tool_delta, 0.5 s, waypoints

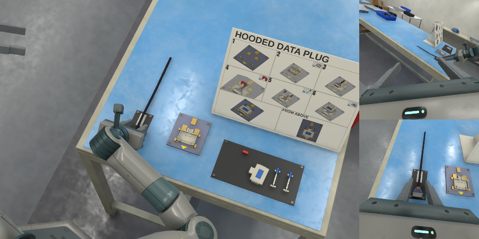R -128 1324 664, 22 78 59, 94 0 -35, 42. L -477 1165 876, 92 38 8, 25 -43 -87, 128. Base. Camera 2102, 0 89 46, 100 -1 0

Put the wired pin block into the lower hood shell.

R503500496500500500458 L500500500500500500500 B500500500
